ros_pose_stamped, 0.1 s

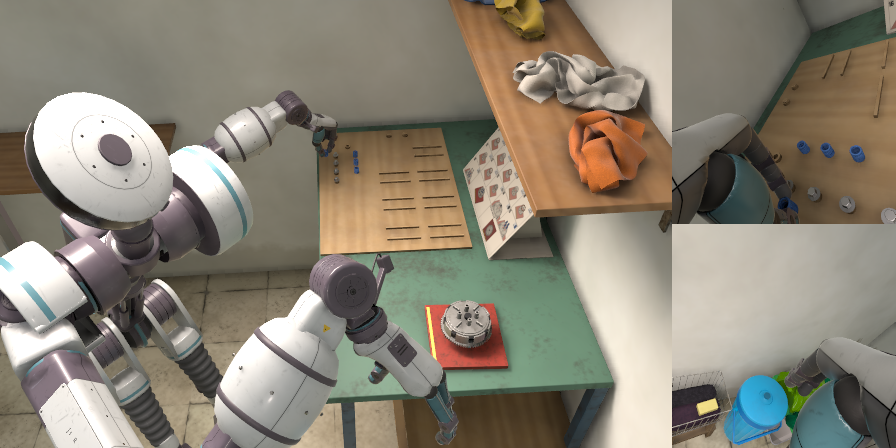R 686 100 458, 0 0 -100, 100 0 0, 119, tips 21 -14 152, 30 130 154, 6 130 155. L -222 869 78, 0 0 -100, -3 -100 0, 2, tips 22 -43 153, 25 -74 155, 9 -55 80. Base. Camera 959 -336 1351, -50 52 -69, 75 66 -4
right_pose: {position: {x: 0.6863, y: 0.1004, z: 0.4584}, orientation: {x: -0.706, y: -0.708, z: -0.002, w: 0.002}}
right_gripper: {position: 0.1190}
right_thumb: {thumb_x: 0.0213, thumb_y: -0.0136, thumb_z: 0.1519}
right_index: {index_x: 0.0299, index_y: 0.1296, index_z: 0.1536}
right_middle: {middle_x: 0.0058, middle_y: 0.1303, middle_z: 0.1545}
left_pose: {position: {x: -0.2217, y: 0.8690, z: 0.0784}, orientation: {x: -1.000, y: 0.015, z: 0.001, w: 0.001}}
left_gripper: {position: 0.0017}
left_thumb: {thumb_x: 0.0217, thumb_y: -0.0425, thumb_z: 0.1527}
left_index: {index_x: 0.0246, index_y: -0.0738, index_z: 0.1546}
left_middle: {middle_x: 0.0090, middle_y: -0.0554, middle_z: 0.0796}
base: {forward: 0.0000, left: 0.0000, turn_left: 0.000}

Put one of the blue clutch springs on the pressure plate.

right_pose: {position: {x: 0.6866, y: 0.1001, z: 0.4579}, orientation: {x: -0.706, y: -0.708, z: -0.002, w: 0.002}}
right_thumb: {thumb_x: 0.0212, thumb_y: -0.0135, thumb_z: 0.1519}
left_pose: {position: {x: -0.1946, y: 0.8596, z: 0.0817}, orientation: {x: -1.000, y: 0.017, z: 0.002, w: -0.001}}
left_gripper: {position: 0.0000}
left_thumb: {thumb_x: 0.0225, thumb_y: -0.0504, thumb_z: 0.1509}
left_index: {index_x: 0.0250, index_y: -0.0658, index_z: 0.1525}
left_middle: {middle_x: 0.0090, middle_y: -0.0555, middle_z: 0.0795}
base: {forward: 0.0001, left: -0.0001, turn_left: 0.000}
